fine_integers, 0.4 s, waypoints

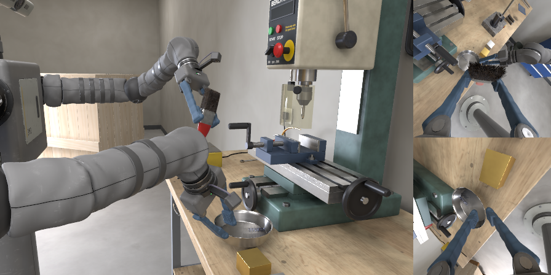R 553 -308 68, 47 30 -83, -70 -45 -55, 20. L 553 -139 297, 10 -66 -75, -83 -47 30, 49. Camera 320 -916 418, 28 94 -21, 96 -29 1
55270,-30762,6754,-22830,12479,-3840,2000,55300,-13894,29707,22202,-11447,5629,4942

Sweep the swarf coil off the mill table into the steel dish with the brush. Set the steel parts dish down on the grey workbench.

51510,-28771,17623,-23055,7890,-5650,2000,55804,-11702,30211,22706,-6760,1288,2538
